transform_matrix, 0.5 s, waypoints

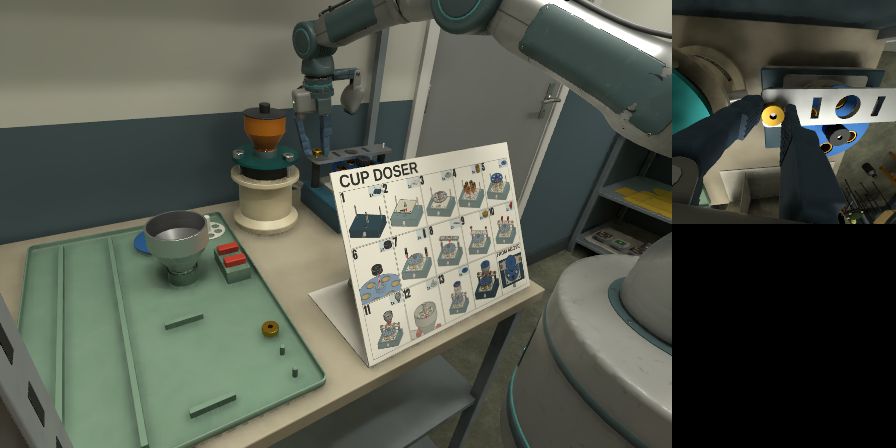R 762 76 161, -3 -12 -99, -26 -96 12, 27. Base. Camera -3 557 483, 70 -50 -50, -54 -84 8
matrix: 0.965 -0.259 -0.034 0.762 -0.261 -0.958 -0.117 0.076 -0.002 0.122 -0.993 0.161; gripper: 0.027
base: 0.000 0.000 0.000

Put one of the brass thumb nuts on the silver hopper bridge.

matrix: 0.831 -0.552 -0.070 0.759 -0.557 -0.825 -0.102 0.078 -0.001 0.123 -0.992 0.161; gripper: 0.000
